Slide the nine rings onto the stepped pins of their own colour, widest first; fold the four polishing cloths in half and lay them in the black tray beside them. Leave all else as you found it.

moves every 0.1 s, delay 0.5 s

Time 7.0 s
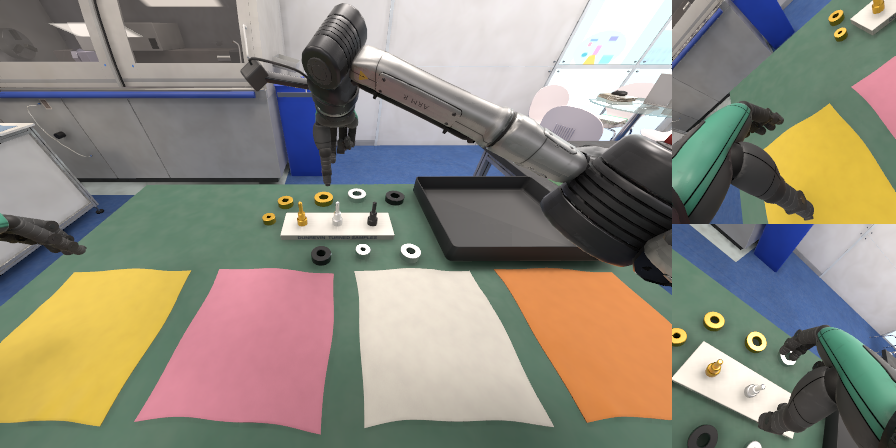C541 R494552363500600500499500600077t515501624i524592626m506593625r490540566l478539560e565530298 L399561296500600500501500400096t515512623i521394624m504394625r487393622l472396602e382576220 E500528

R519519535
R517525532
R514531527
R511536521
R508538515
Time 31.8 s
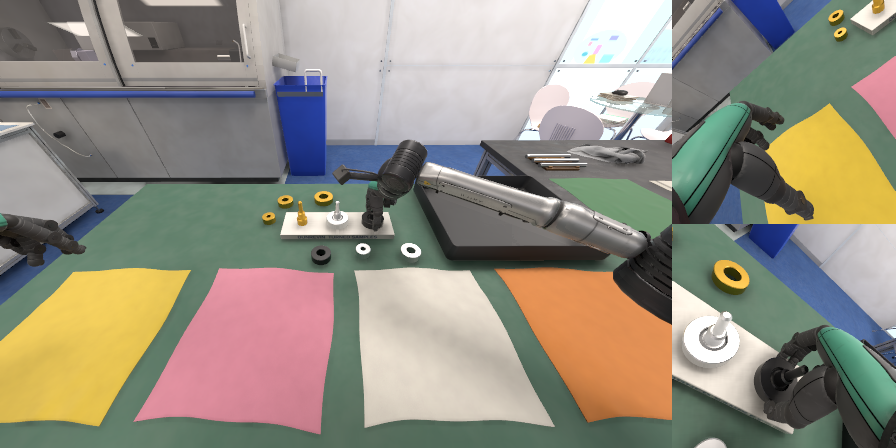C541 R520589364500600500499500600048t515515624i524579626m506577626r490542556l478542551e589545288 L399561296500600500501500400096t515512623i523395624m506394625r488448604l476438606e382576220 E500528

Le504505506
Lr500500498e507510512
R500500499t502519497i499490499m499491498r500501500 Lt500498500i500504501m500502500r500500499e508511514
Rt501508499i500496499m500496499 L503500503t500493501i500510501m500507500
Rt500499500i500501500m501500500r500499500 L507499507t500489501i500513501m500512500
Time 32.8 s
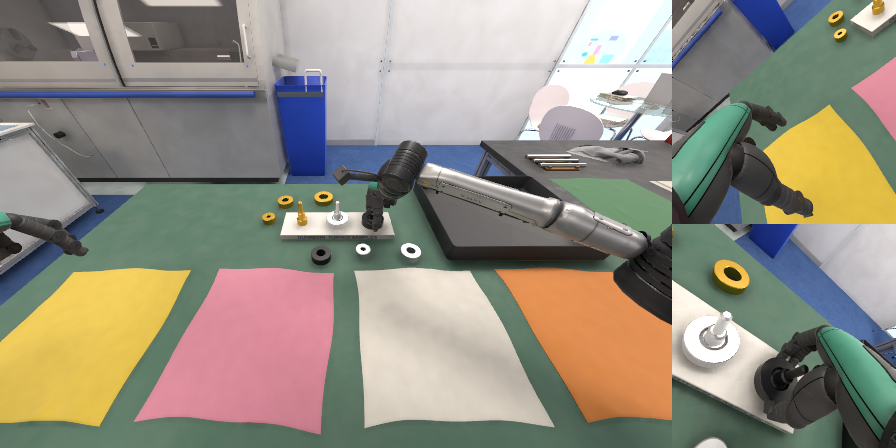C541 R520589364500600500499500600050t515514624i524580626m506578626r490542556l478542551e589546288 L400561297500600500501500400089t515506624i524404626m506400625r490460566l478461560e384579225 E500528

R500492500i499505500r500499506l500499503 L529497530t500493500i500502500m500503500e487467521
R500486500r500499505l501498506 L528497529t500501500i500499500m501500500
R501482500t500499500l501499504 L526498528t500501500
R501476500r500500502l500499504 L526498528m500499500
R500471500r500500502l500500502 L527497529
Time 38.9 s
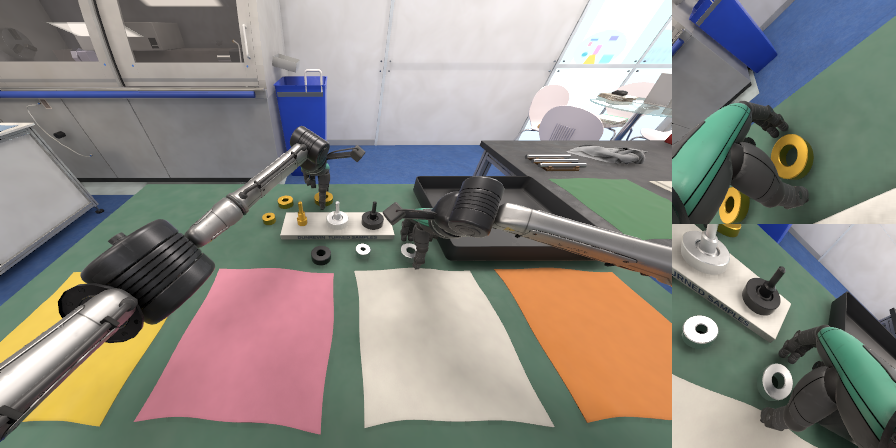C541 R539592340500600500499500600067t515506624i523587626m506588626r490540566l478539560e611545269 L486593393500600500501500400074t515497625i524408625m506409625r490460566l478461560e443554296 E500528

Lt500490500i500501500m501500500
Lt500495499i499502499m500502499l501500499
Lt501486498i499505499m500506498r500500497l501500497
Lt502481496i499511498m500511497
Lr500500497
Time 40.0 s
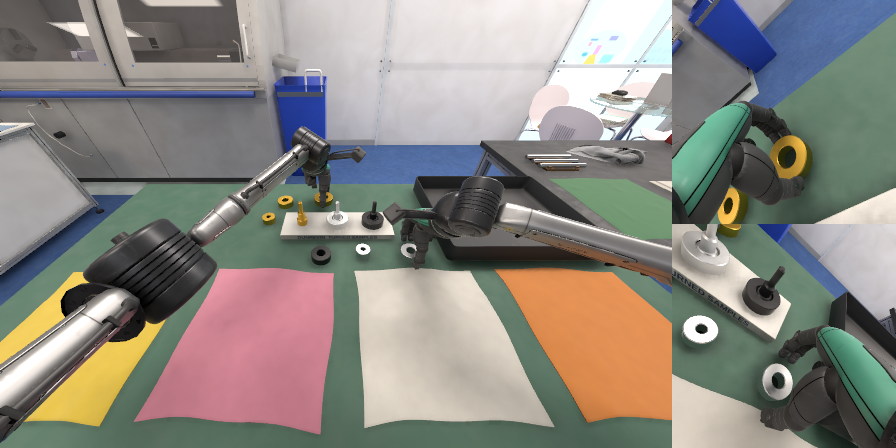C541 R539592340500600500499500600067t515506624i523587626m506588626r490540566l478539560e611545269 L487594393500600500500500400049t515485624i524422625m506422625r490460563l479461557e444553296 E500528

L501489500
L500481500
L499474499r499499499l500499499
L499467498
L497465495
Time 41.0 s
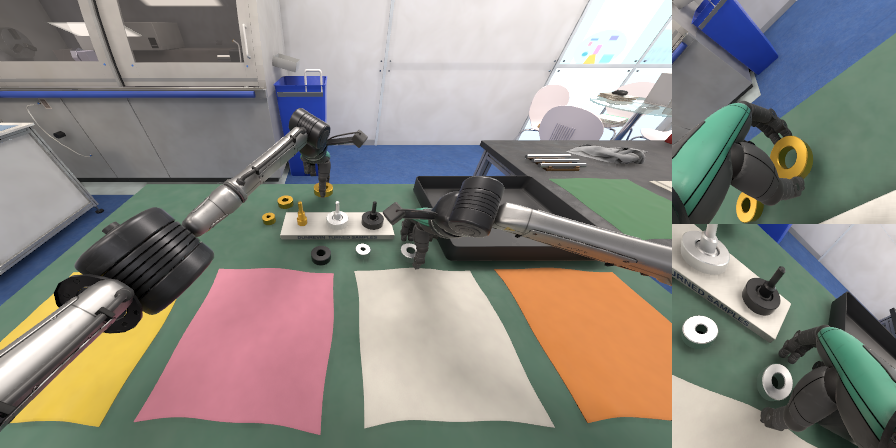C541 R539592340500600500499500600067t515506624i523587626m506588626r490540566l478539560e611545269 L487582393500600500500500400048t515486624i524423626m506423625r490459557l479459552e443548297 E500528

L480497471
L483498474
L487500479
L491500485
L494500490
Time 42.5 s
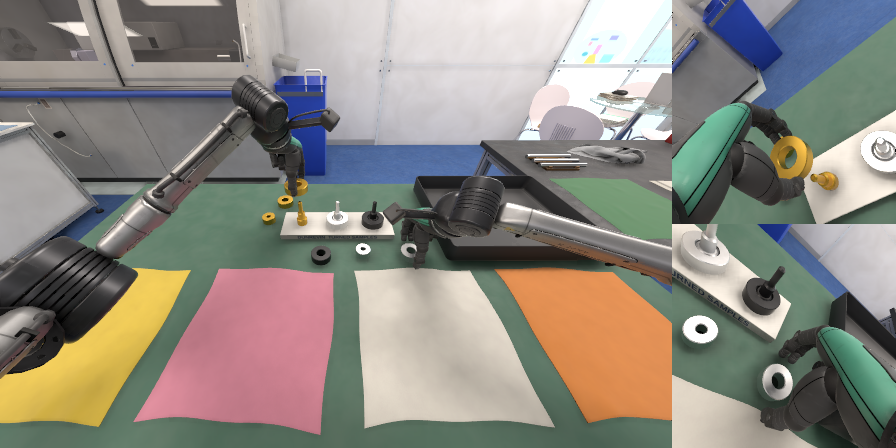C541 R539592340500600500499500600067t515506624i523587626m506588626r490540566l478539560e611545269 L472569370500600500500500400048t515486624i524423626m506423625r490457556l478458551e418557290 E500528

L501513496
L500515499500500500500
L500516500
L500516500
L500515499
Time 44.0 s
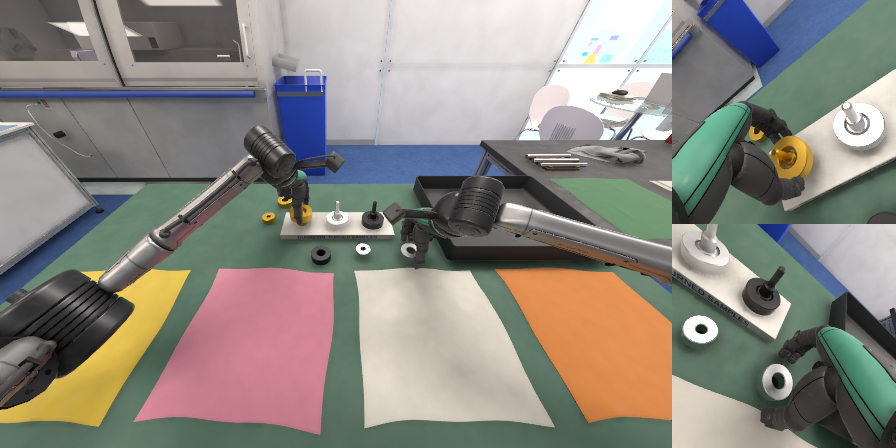C541 R539592340500600500499500600067t515506624i523587626m506588626r490540566l478539560e611545269 L475585364500600500501500400048t515486624i524423626m506423625r490457556l478458551e415566285 E500528

L499502499e497499499
L499503499e496499499
L500503499t503477496m499511498
L500503500
L499503500
L499503500
L500503500
L500503500
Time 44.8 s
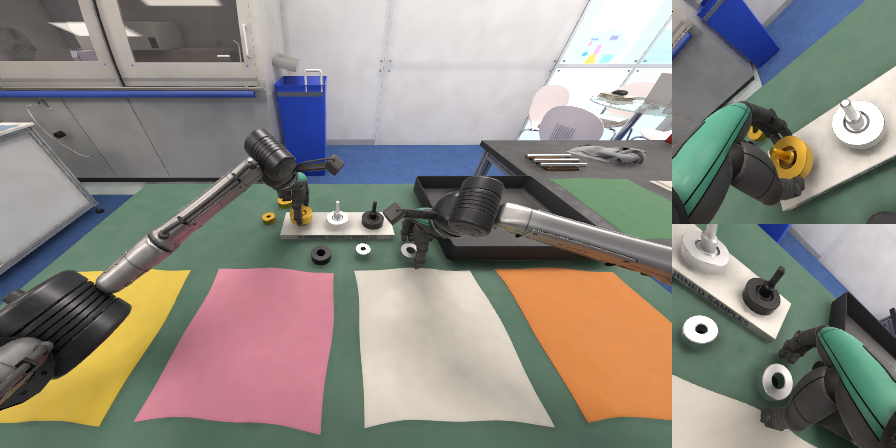C541 R539592340500600500499500600067t515506624i523587626m506588626r490540566l478539560e611545269 L474586364500600500501500400048t516486624i524423626m506423625r490457556l478458551e414566285 E500528

L500504499
L500504499t500477496
L500503500
L500503500
L500504500
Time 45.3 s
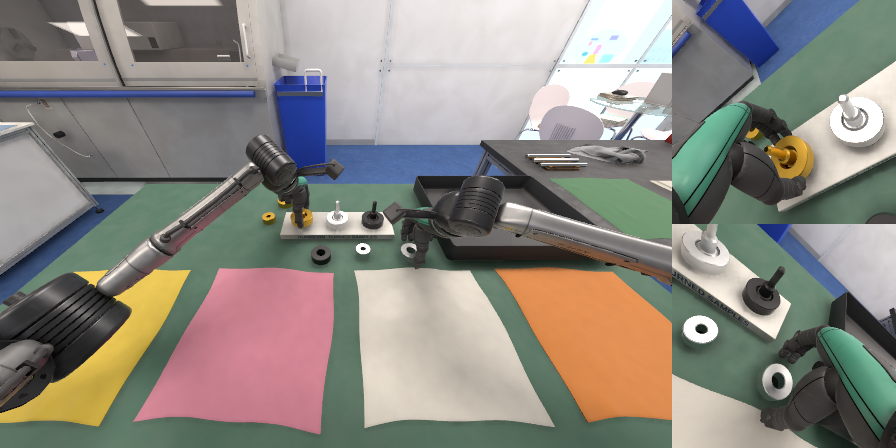C541 R539592340500600500499500600067t515506624i523587626m506588626r490540566l478539560e611545269 L474588364500600500501500400048t517486624i524423626m505423626r490457556l478458551e414566284 E500528

L500499500
hold
hold
hold
hold
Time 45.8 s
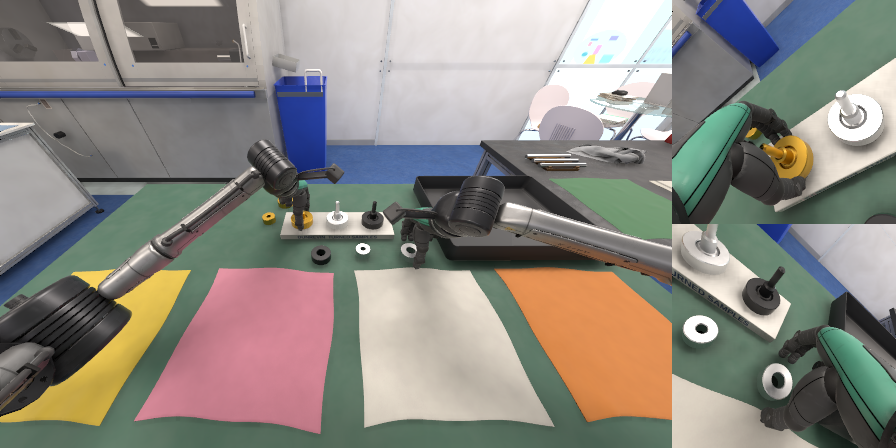C541 R539592340500600500500500600067t515506624i523587626m506588626r490540566l478539560e611545269 L474590364500600500501500400048t516486624i524423626m505423626r490457556l478458551e414567284 E500528

Lt499477496m501510497
L500500500t499480497i499510498m501508498
Lt500492499i499504499m500504499
Lt501500500i500499500m499500500
Lt501501500m499499500
Lt501501500i500498500m500498500
Lt501502500i500498500m500498500
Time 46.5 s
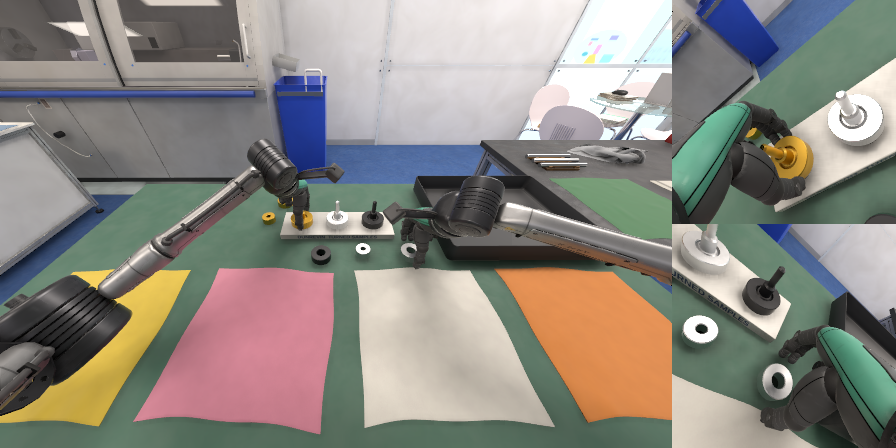C541 R539592340500600500499500600067t515506624i523587626m506588626r490540566l478539560e611545269 L474590364500600500501500400048t516486624i524423626m506423625r490457556l478458551e414567284 E500528

Lt500504500i500495500m500495500
Lt500508500i500492500m500491500r500501502l500501501
Lt499505500m501493500r500502506l501502505
Lt499502500r500502505l500502504
Lr500503505l501502504
L500495499r500502503l500501505
L500490499r500501503
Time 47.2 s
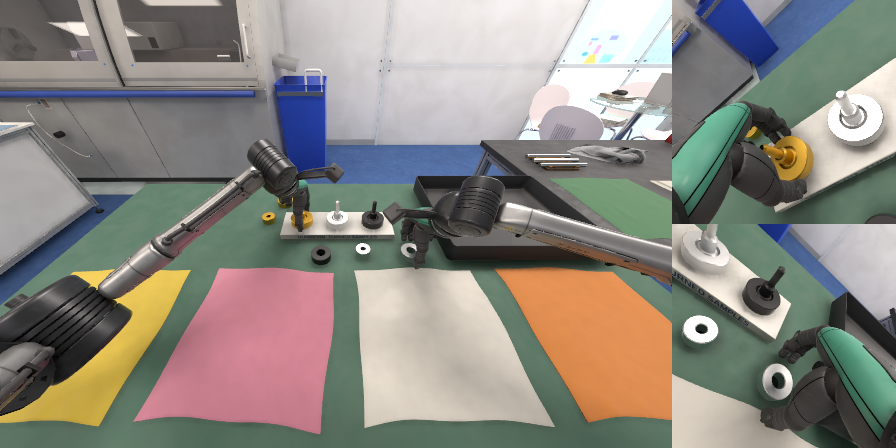C541 R539592340500600500499500600067t515506624i523587626m506588626r490540566l478539560e611545269 L474590364500600500501500400060t516492625i524417626m505417626r490457556l478458551e414567284 E500528

L500482499
L500475499r500500502
L500467500r500499501
L500463501r500499501
L495467508r500499501
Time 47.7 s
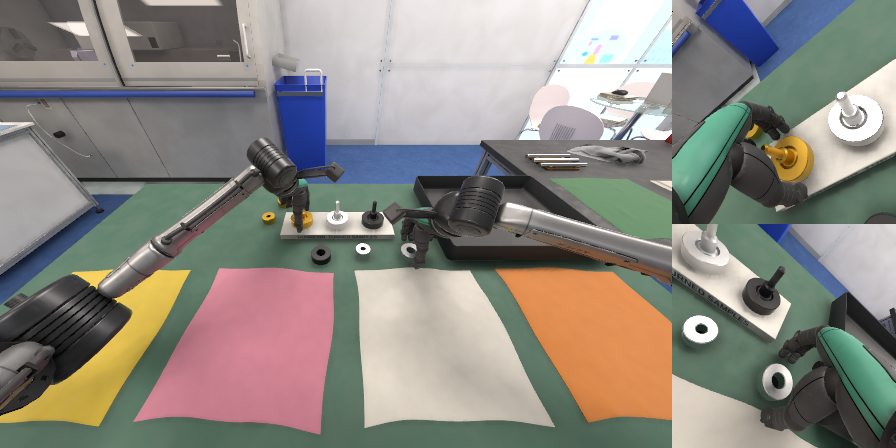C541 R539592340500600500499500600067t515506624i523587626m506588626r490540566l478539560e611545269 L474588364500600500501500400066t515494624i524413625m506413626r490461563l478461558e414566285 E500528

L488476518
L483487527
L481496532
L480502533
L479505533
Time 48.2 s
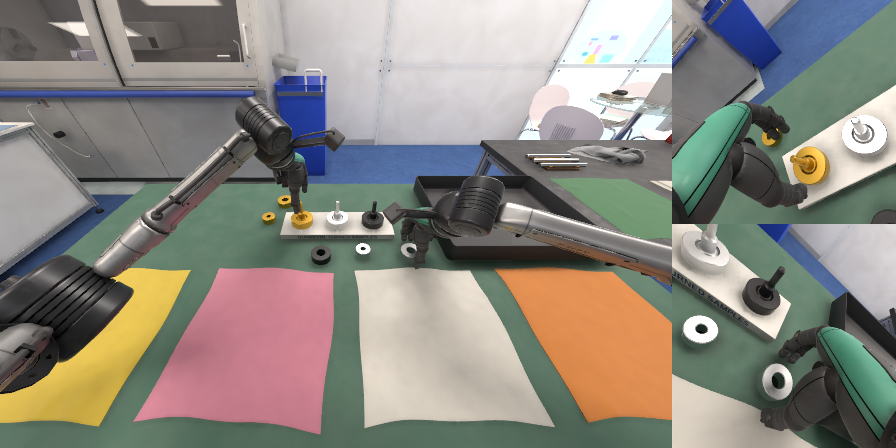C541 R539592340500600500499500600067t515506624i523587626m506588626r490540566l478539560e611545269 L474572365500600500501500400066t515494624i524413625m506413626r490460565l478461559e416560289 E500528

L482514528
L486524523
L491533515
L495537507e497512495
L498535502
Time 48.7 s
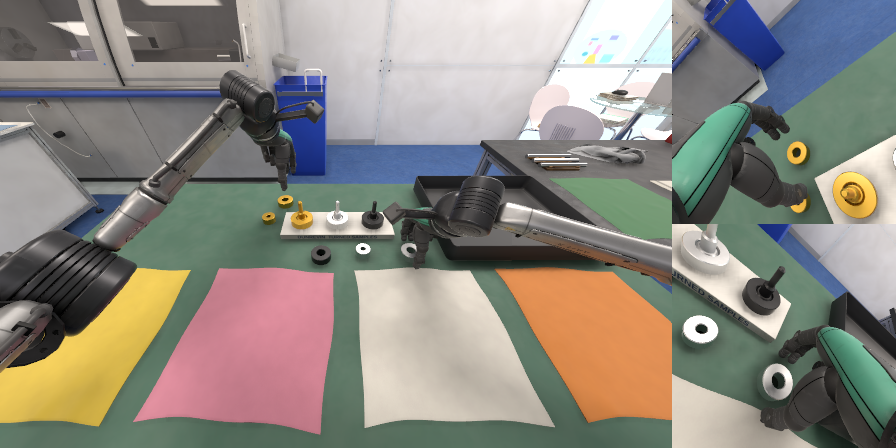C541 R539592340500600500500500600067t515506624i523587626m506588626r490540566l478539560e611545269 L463570381500600499501499400066t515494624i524413625m506413626r490460566l478461559e420553292 E500528

L499530500
L500521499
L500513499
L500506500
hold
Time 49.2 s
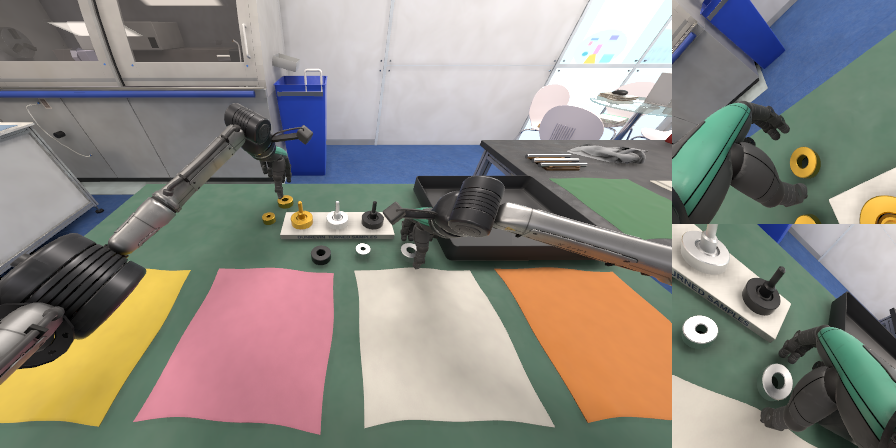C541 R539592340500600500499500600067t515506624i523587626m506588626r490540566l478539560e611545269 L459586388500600500501500400066t515494624i524413625m506413626r490460566l478461559e420557291 E500528

L500500500
hold
Lt500499500i499501500m500502500
L500501500t500493500i499507500m500507500
L500503500t500488500i500512500m500512500
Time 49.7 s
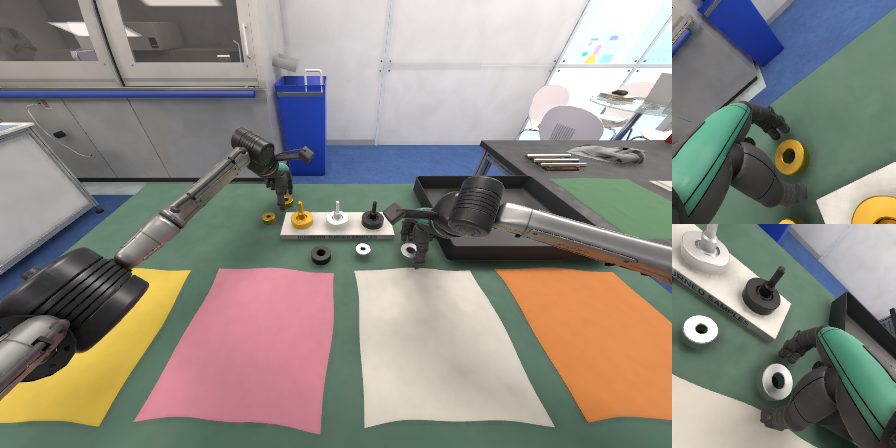C541 R539592340500600500499500600067t515506624i523587626m506588626r490540566l478539560e611545269 L459593388500600500501500400066t515494624i524413625m506413626r490460566l478461559e420560290 E500528

Lt500489500i500512500m500512500
Lt500490500i500512500m500513500
Lt500490500i500510500m500506500
L500500499t500494500i500501500m500501499
Lt500494499i499502499m500503498r500500499
Lt501487497i499507498m500508497r500500497l501499498
Lt502481495i499512497m500512496
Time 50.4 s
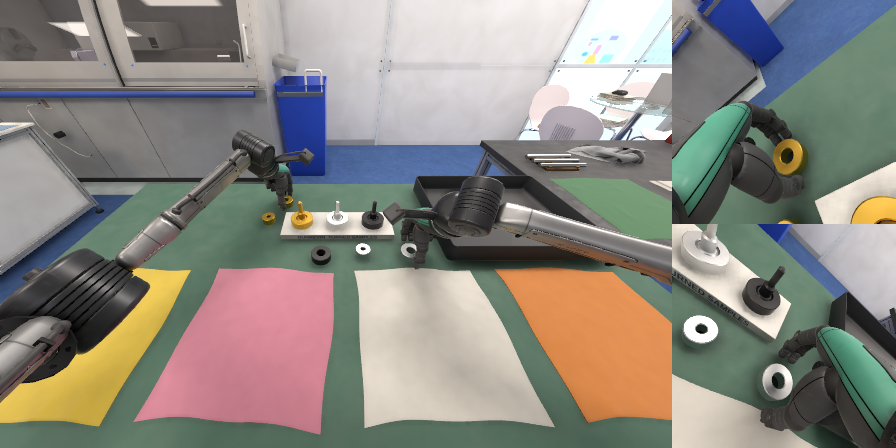C541 R539592340500600500499500600067t515506624i523587626m506588626r490540566l478539560e611545269 L459593389500600500501500400042t515482625i524425626m506426626r490460566l478461559e420561290 E500528

Lr500500497l501499497
Lt502479495i499513498m500513497r500500497
Ll500500498
Lr500500497l500500498
Li498512497l500500498
Lr500500497l500499498
L500496500
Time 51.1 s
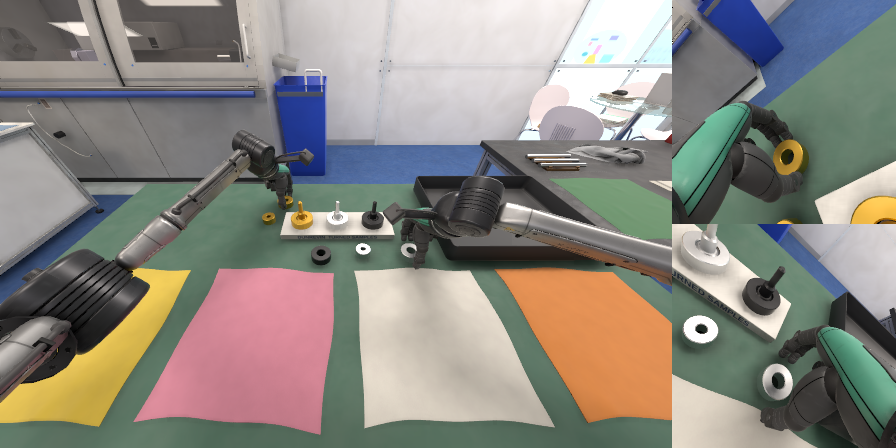C541 R539592340500600500499500600067t515506624i523587626m506588626r490540566l478539560e611545269 L459594388500600500501500400037t515480624i524427625m506428625r490460563l479460557e420561290 E500528

L500490499r500499498l500499498
L501481499
L501474500
L501468498r499499499l500499498
L502464495
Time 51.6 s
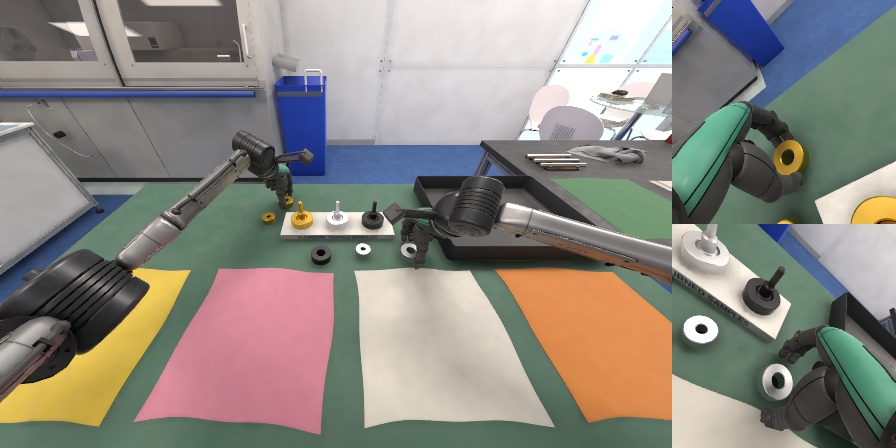C541 R539592340500600500499500600067t515506624i523587626m506588626r490540566l478539560e611545269 L459593388500600500501500400037t515480624i524428625m507429626r490460558l479459553e420561290 E500528

L506465489
L511469483r500498499
L515478476
L518486472e493501497
L517494473
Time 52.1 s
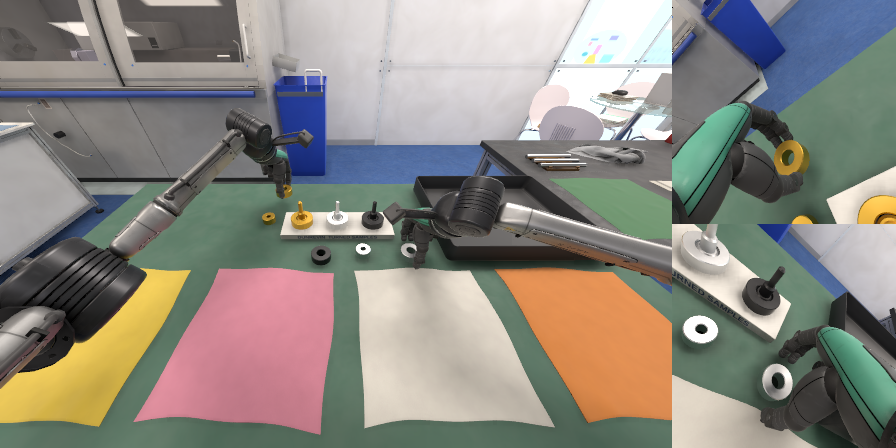C541 R539592340500600500499500600067t515506624i523587626m506588626r490540566l478539560e611545269 L459580387500600500501500400037t516481624i524428625m507429626r490458557l478458551e420556291 E500528

L514498477
L510500483499500501500
L507499489
L504499494
hold
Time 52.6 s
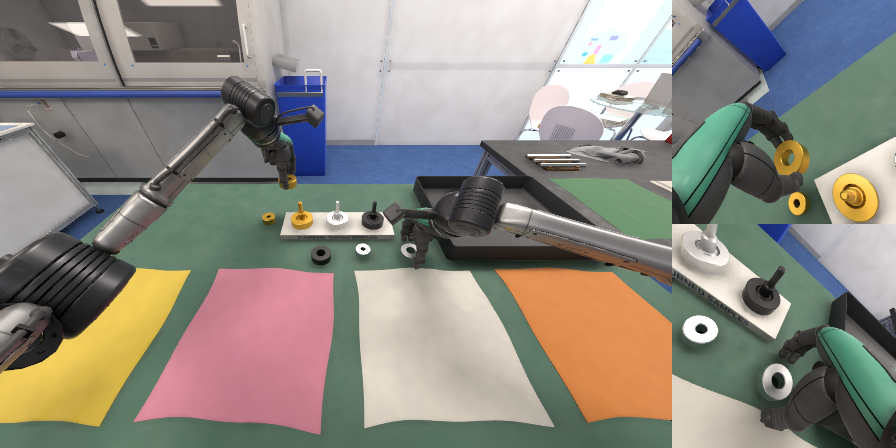C541 R539592340500600500499500600067t515506624i523587626m506588626r490540566l478539560e611545269 L467570376500600501501501400037t516481624i524428625m507429626r490457556l478458550e418555291 E500528

hold
hold
L501499498
L503499495
L504499492
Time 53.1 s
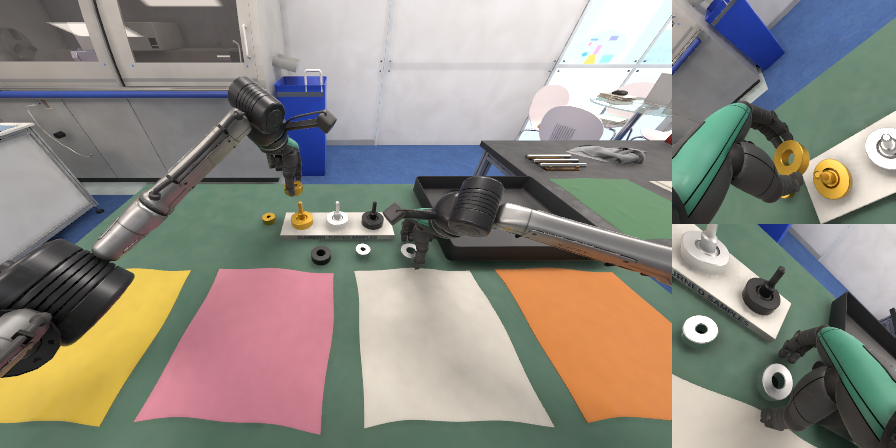C541 R539592340500600500499500600067t515506624i523587626m506588626r490540566l478539560e611545269 L471570370499600500501500400037t516481624i524428625m507429626r490457556l478458550e417557290 E500528

L505499490
L506500488
L507502488500500499500
L505507492
L502512496
L500515498
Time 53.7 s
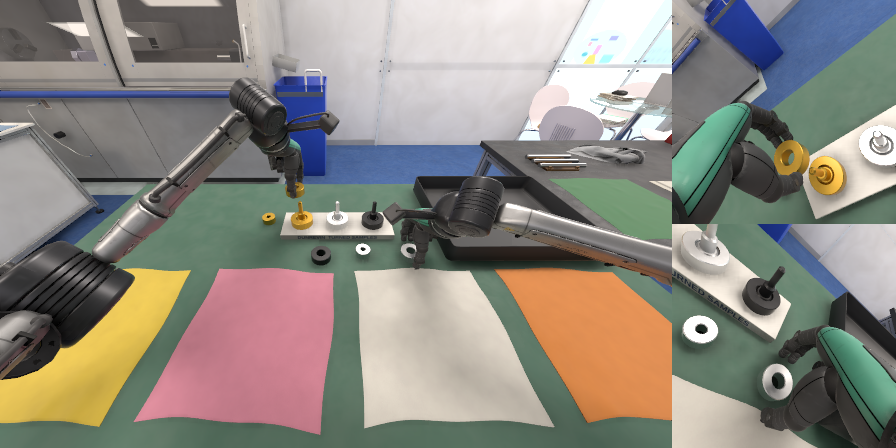C541 R539592340500600500499500600067t515506624i523587626m506588626r490540566l478539560e611545269 L472570368499600500501500400037t516481624i524428625m507429626r490457556l478458550e417558290 E500528

L500515499
L500513500
L500510500
L500507500
L500503500
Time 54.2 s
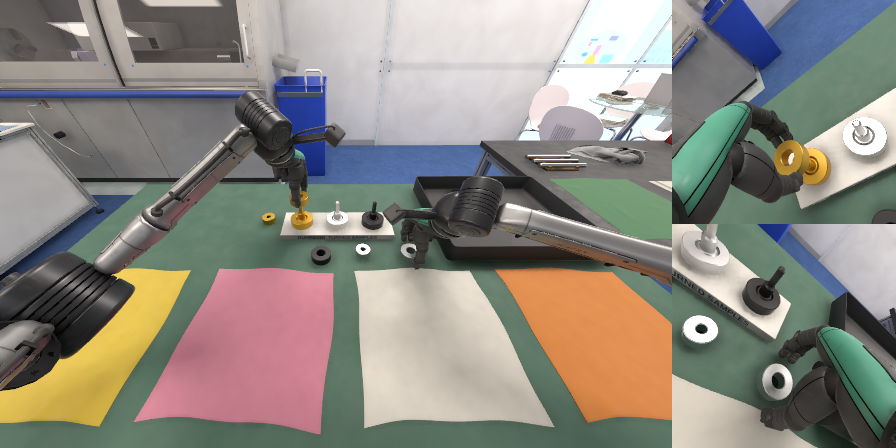C541 R539592340500600500499500600067t515506624i523587626m506588626r490540566l478539560e611545269 L474575364500600500501500400037t516481624i524428625m507429626r490457556l478458550e416561288 E500528

hold
L500500499
hold
hold
hold
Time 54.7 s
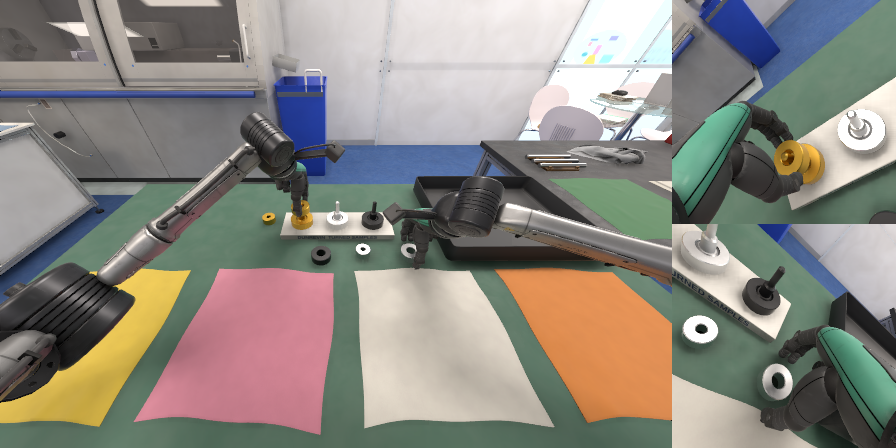C541 R539592340500600500499500600067t515506624i523587626m506588626r490540566l478539560e611545269 L474580364500600500501500400037t516481624i524428625m507429626r490457556l478458550e416564286 E500528

L499500500
L499502500
L499503500
L500504500
L500505500
L500505500
L500503500
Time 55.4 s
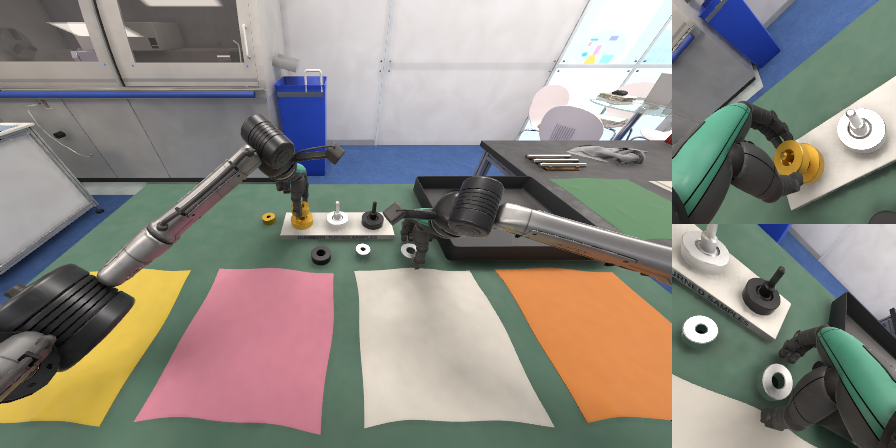C541 R539592340500600500499500600067t515506624i523587626m506588626r490540566l478539560e611545269 L474581364500600500501500400037t516481624i524428625m507429626r490457556l478458550e415564286 E500528

L500503500
L499503500
L499503500
L500503500501500500500
L500503500
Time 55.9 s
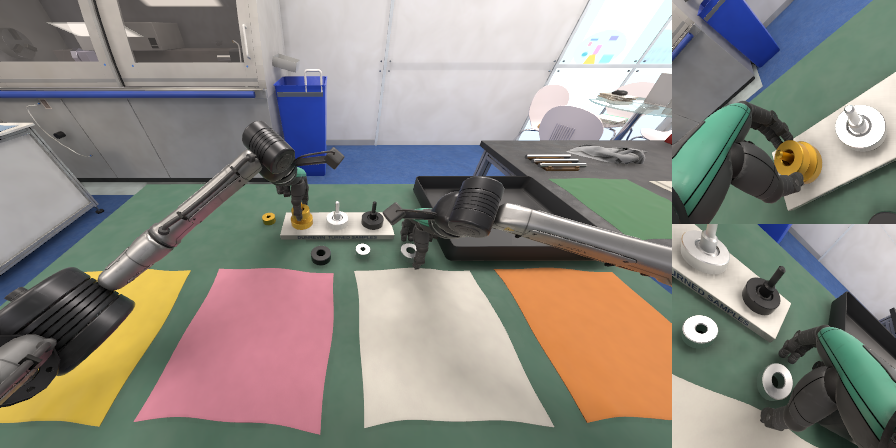C541 R539592340500600500499500600067t515506624i523587626m506588626r490540566l478539560e611545269 L474583364500600500501500400037t516481624i524429625m507429626r490457556l478458550e415565286 E500528

L499504500
L499505500
L500499500
hold
hold
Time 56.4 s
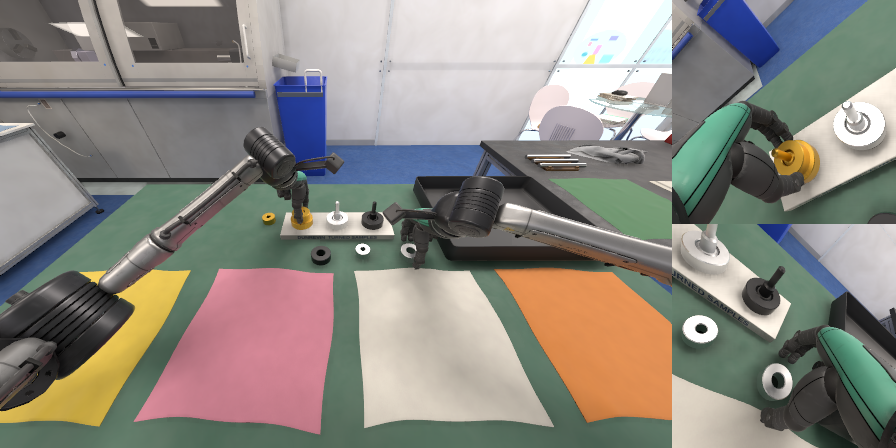C541 R539592340500600500499500600067t515506624i523587626m506588626r490540566l478539560e611545269 L474585364500600501501501400037t516481624i524429625m507430626r490457556l478458550e415566285 E500528

hold
hold
hold
R500502499t500503500i500499500m500497500 L499500500t500483497i499508499m499508498
R500505498t500508500i500493500m500492500 Lt500494499i500503499m500503499
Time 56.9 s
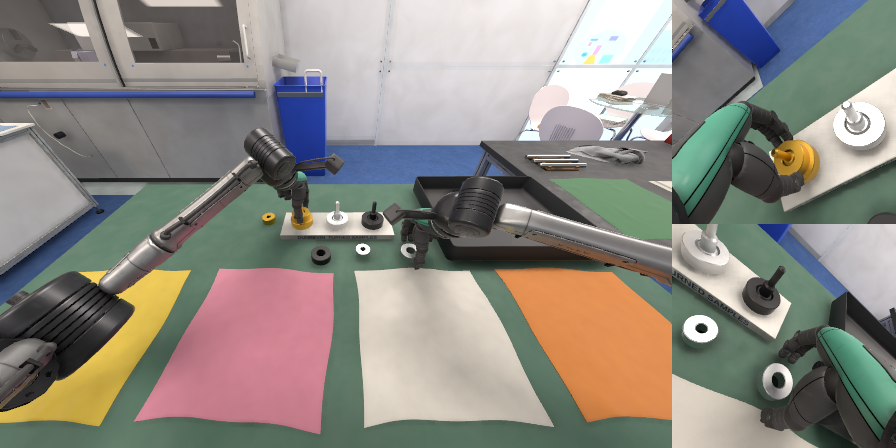C541 R539592340500600500499500600067t515506624i523587626m506588626r490540566l478539560e611545269 L474585364500600500501500400037t516481624i524429625m507430626r490457556l478458550e415566285 E500528

Rt500512500i500489500m500488500 Lt500501500i500499500m500499500
Rt500511500i500489500m500488500 Lt500501500i500499500
Rt500510500i500488500m500487500 Lt500502500i500498500m500498500
Rt500510500i500489500m500494500 Lt500502500i500498500m500497500
Rt500501500i500497500m500500499 L500495500t500505500i500494500m500493500r500501501l500501501
Rt500506499i500497499m500496498r500500499l500500499 L500489500t499507500i500492500m500490500r500501502l501503503
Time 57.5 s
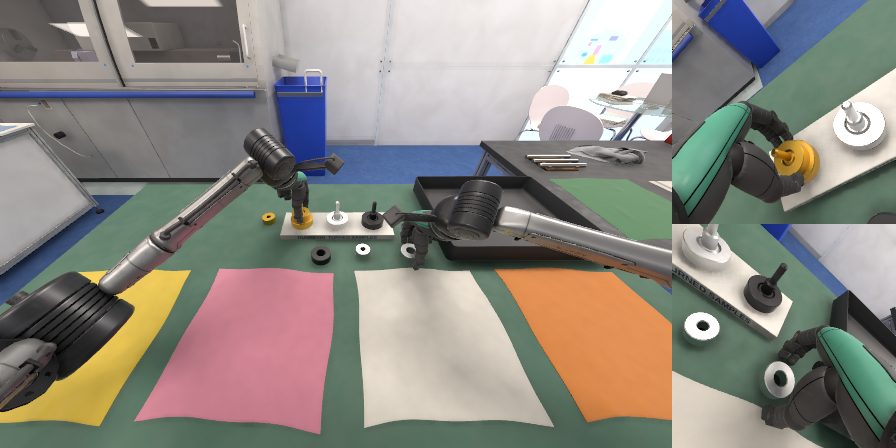C541 R539594339500600500499500600054t515513625i523581626m506581626r490540566l478539560e611546269 L474585364500600501501501400039t517482624i524428625m506429626r490457556l478458550e415566285 E500528

Rt501514497i499493498m500492497r500500497l500500497 L501481499t499504500r500502506l500501504
Rt501521495i499489497m499489497l501500497 L500474499t499501500i499496500r500501504l501502504
Rr500500497 L498469500r500502506l500501505
Rt502522495i499487497m499488497r500500497l501501498 L493467500r500501505
Rl501501498 L481475501l500500503
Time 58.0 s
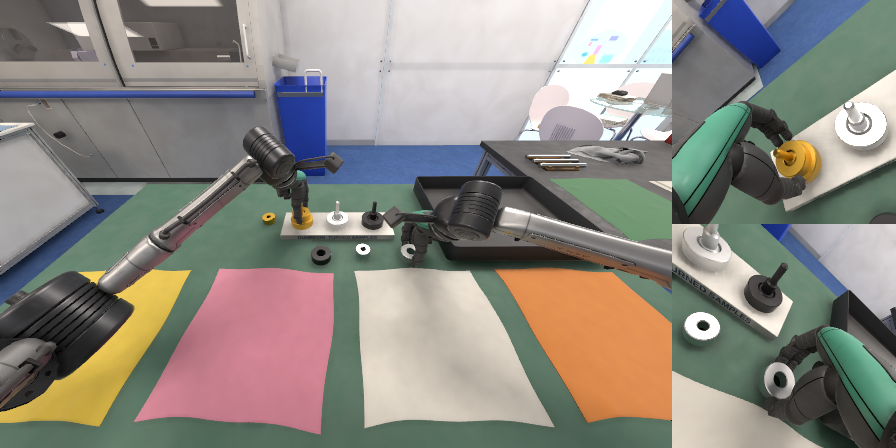C541 R539593339500600500500500600040t515518625i524573626m506573625r490540566l478539559e611546268 L474583364500600501501501400051t516488625i524422625m506422626r490458557l478459551e415565285 E500528

Rr500500497l500500498 L470486501499501500500l501500502
Rr500500497l500500498 L464495502r500500501
L462498502
Rr500501497l500501498 L462500502e477498488
L462500502
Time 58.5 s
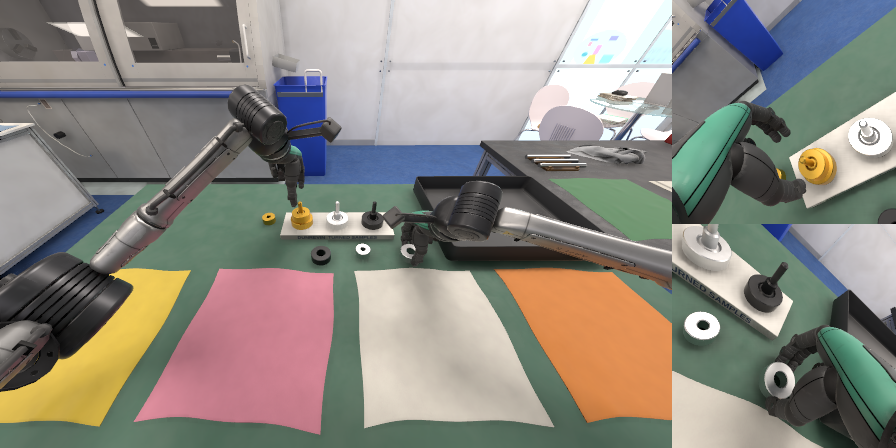C541 R539594339500600500499500600036t515520625i524572625m506570625r490540561l479540555e611546268 L470569364500600501501501400056t516489625i523418625m506417626r490460565l478461558e414560288 E500528

L462500502
Rt501523494r500501499l500501498 L463500502
L463500502
L463499502
Rm500489497r499502499 L468499501
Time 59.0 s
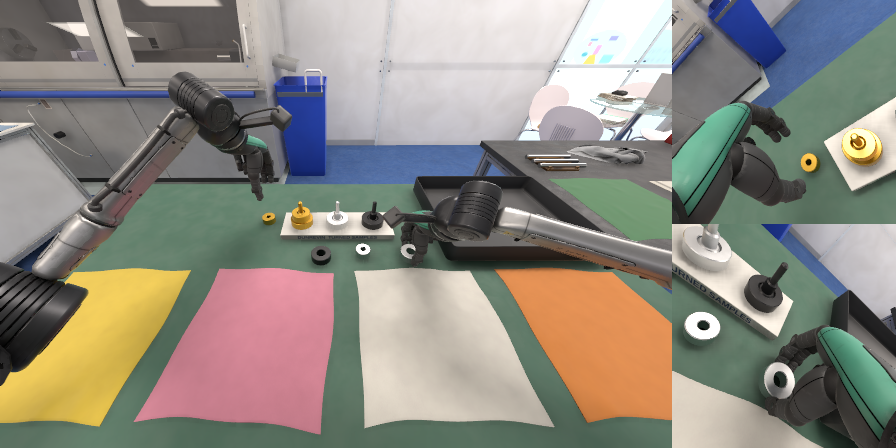C541 R539593339500600500499500600036t515520625i524572625m506570625r490541557l479541552e611546268 L450568365500600500500500400056t516489625i523418625m506417626r490460566l479461559e403559282 E500528

L474500501
L482500501
L489499501
L495499500
hold
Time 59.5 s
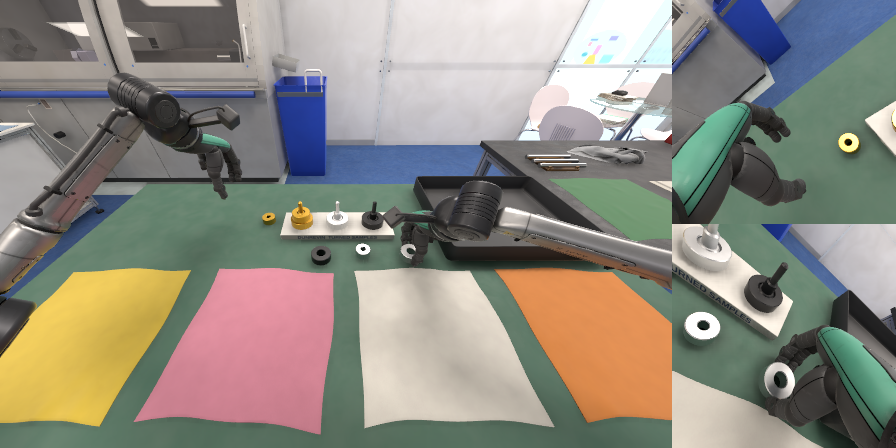C541 R539593339500600500499500600036t515520624i524572625m506570625r490542556l478542551e611546268 L431568366500600500500500400056t516489625i523418625m506417626r490460566l479461559e395558276 E500528

hold
R500495500
R500489500
R500480500
R500473500
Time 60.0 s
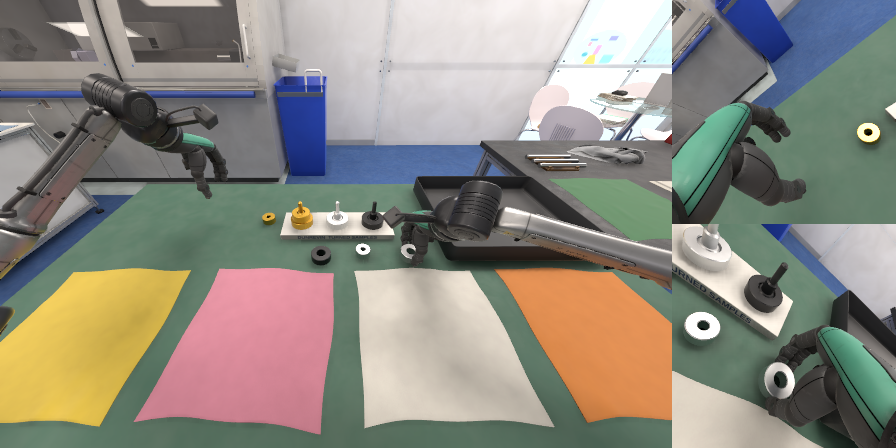C541 R539593339500600500500500600036t515520624i524572625m506570626r490543556l478542551e611546268 L426568367500600500500500400056t516489625i523418625m506417626r490460566l479461559e393558274 E500528

R498467501
R494464503
R486467508
R479473512500500500500
R472482516
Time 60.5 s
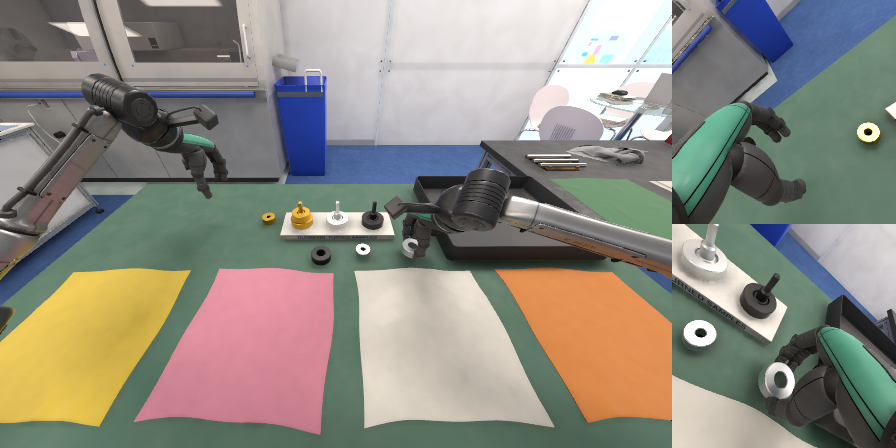C541 R539584339500600500500500600036t515520624i524572625m506570626r490543556l478542551e611543269 L426568367500600500500500400056t516489625i523418625m506417626r490460566l479461559e393558274 E500528

R469490518
R467496519
R467498519
R467499519
R468500518
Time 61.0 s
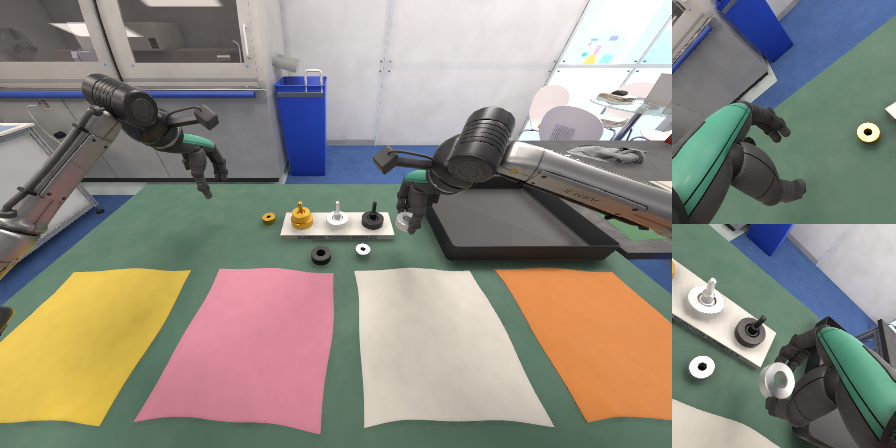C541 R530571344500600500499500600036t515520624i524572625m506570626r490543556l478542551e604539278 L426568367500600500500500400056t516489625i523418625m506417626r490460566l479461559e393558274 E500528

R472500516
R477500513
R484499509
R490499505
R496499502
